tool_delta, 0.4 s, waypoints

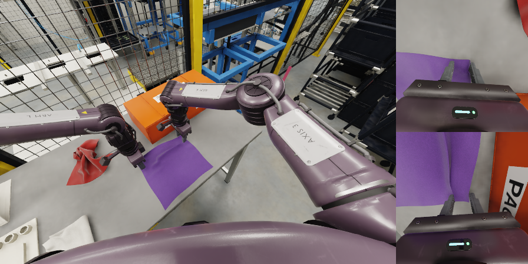R -82 602 424, -2 100 2, -66 -3 75, 38. L -256 603 283, 0 100 0, -66 0 75, 37. Base. Head -6 53. Camera 621, 0 80 60, 100 0 0

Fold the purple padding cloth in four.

R500510501496500500485 L500510501498499500486 B500500500
